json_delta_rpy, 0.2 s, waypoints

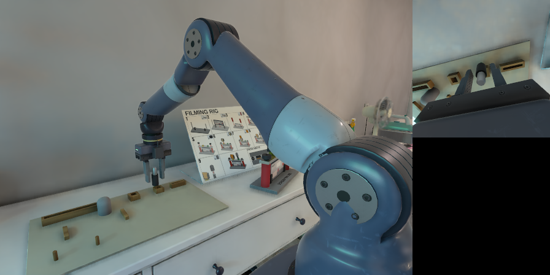R 659 36 968, 1 0 -100, 3 -100 0, 42. Base. Camera -45 331 1263, 79 -58 -21, -59 -80 -1

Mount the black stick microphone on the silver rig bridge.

{"arm": {"position": {"x": 0.2, "y": -0.7, "z": -2.6}, "rotation": {"roll": 0.0, "pitch": -0.1, "yaw": 0.0}}}
